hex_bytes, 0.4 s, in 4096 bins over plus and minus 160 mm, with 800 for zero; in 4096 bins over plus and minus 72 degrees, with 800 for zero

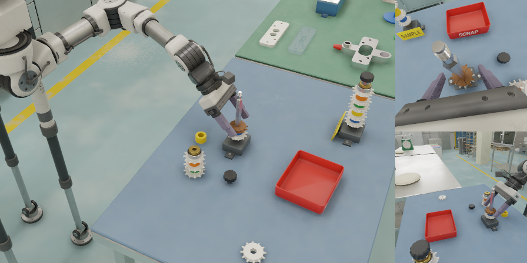R 108 851 997, 58 75 -31, -46 -1 -89, 78. Camera 936, 0 66 75, 100 0 0

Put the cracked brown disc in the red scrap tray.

7FD7FB7FE800800800DB8
